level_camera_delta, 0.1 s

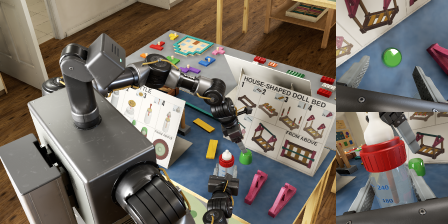R 163 1123 1067, 23 5 97, 97 0 -23, 59. L 239 1096 1179, 41 91 3, 5 1 -100, 80. Base. Camera 1197, -4 61 79, 100 6 0

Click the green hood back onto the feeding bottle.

R500504499499500500486 L512540500500500500500 B500500500
